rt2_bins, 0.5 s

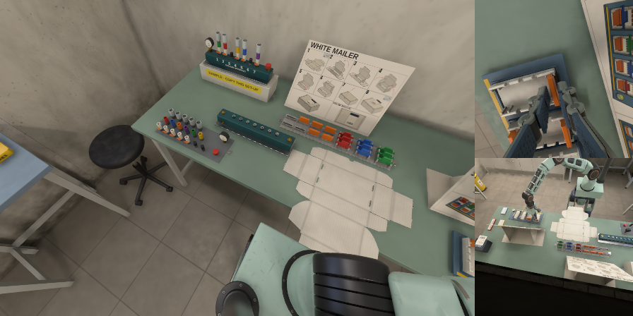R 416 -488 67, -1 1 -100, 100 -5 -1, 16. Base. Camera -20 167 701, 45 25 -86, 48 -88 0

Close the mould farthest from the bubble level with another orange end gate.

0 147 185 160 128 128 130 210 128 128 128
